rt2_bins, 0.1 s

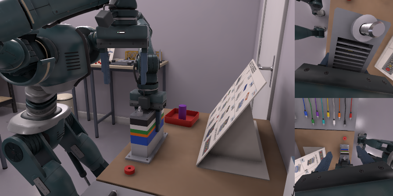R 409 -317 276, 0 0 -100, -99 -12 0, 76. L 425 -139 74, 0 0 -100, 99 -15 -1, 56. Base. Camera 573 -824 393, -20 93 -30, 98 21 -1

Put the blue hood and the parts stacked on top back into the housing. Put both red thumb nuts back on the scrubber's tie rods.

0 128 128 128 128 128 128 78 128 128 126 128 128 128 70 128 128 128
